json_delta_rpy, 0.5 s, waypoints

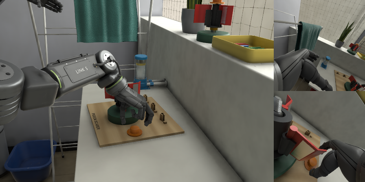R 602 -265 900, 0 0 -100, 92 -40 0, 55, tips 13 5 104, 20 73 106, 6 73 105, -8 34 55, -18 33 50. L 431 266 1209, 36 -78 -51, -90 -44 5, 81, tips 13 10 103, 18 -89 104, 3 -89 105, -11 -90 102, -24 -88 86. Base. Camera 354 -866 1257, 36 86 -37, 92 -38 1

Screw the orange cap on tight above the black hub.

{"right": {"position": {"x": -0.1, "y": -0.7, "z": -25.1}, "grip": 0.47, "thumb": {"thumb_x": 0.1, "thumb_y": 9.0, "thumb_z": 0.0}, "index": {"index_x": 0.0, "index_y": -8.8, "index_z": 0.0}, "middle": {"middle_x": 0.0, "middle_y": -9.7, "middle_z": 0.0}, "ring": {"ring_x": 0.0, "ring_y": 0.0, "ring_z": -0.7}, "little": {"little_x": 0.2, "little_y": 0.0, "little_z": 0.1}}, "left": {"position": {"x": 0.1, "y": 0.1, "z": 0.0}, "rotation": {"roll": 0.0, "pitch": -0.1, "yaw": 0.0}}}
